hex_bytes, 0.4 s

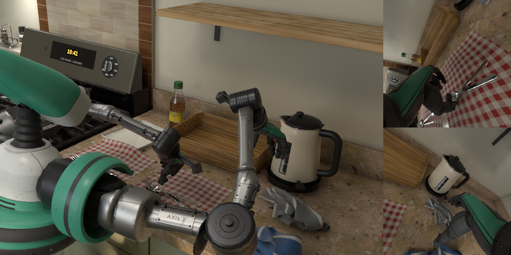R 214 539 985, -1 100 -1, 78 1 62, 96, tips 15 -12 123, 21 106 124, 4 106 125, -13 107 122, -28 104 102. L -45 665 1059, -33 93 18, -50 -1 -87, 16, tips 17 -25 106, 17 -69 108, 6 -44 74, -10 -41 66, -21 -39 60. Base. Camera 1638, 2 42 91, 100 -4 0

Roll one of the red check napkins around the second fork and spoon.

8008008008008008000008008008008008008008008008008008008008008008004F57267D68319238B4C3F7F48338007F67CD809800800800800800800800800800800800800
